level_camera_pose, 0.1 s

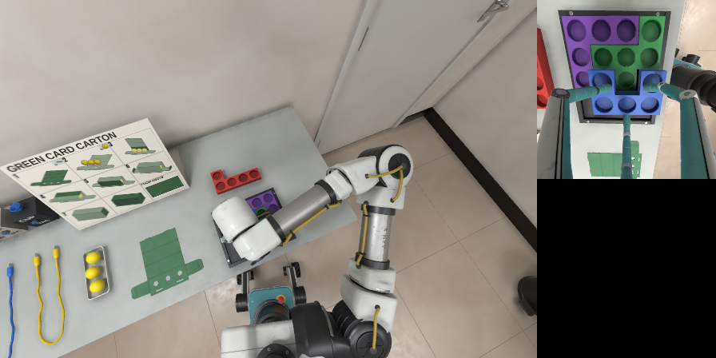R -74 754 93, 0 100 1, -10 1 -99, 68, tips 0 -38 198, 34 22 199, -36 22 199. Base. Camera 1639, 0 93 36, 100 0 0
R482688273500600501490501401068t500500500i500500500m500500500 B500500500

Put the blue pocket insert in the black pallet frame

R481689273500600501490501401053t500542487i445468475m555465475
